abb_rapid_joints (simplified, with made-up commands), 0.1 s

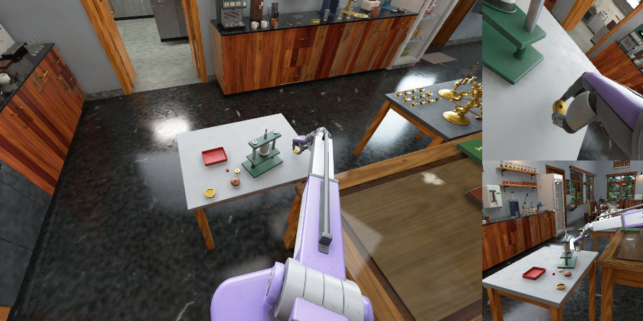R joints 33 75 302 36 -57 -70, 785 -353 40, 0 0 -100, 93 38 0, 7, tips 16 27 122, 15 65 123, 7 33 70, -8 29 64, -17 31 57. Torso joints 703. Base. Head -12 49. Camera 33 153 920, 64 -14 -76, -21 -98 0
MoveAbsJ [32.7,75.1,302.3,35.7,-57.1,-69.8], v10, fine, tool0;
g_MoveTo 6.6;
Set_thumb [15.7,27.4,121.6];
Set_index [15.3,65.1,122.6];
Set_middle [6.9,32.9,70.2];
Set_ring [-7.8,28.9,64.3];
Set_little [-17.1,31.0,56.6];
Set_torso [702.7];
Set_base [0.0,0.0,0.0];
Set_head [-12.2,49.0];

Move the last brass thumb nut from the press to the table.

MoveAbsJ [32.7,73.5,308.5,36.3,-55.9,-70.9], v300, fine, tool0;
g_MoveTo 0.0;
Set_thumb [15.7,36.4,119.6];
Set_index [16.3,55.1,120.6];
Set_middle [6.9,32.9,70.0];
Set_ring [-8.0,28.7,63.7];
Set_little [-16.6,31.1,57.4];
Set_base [0.1,-0.1,0.0];
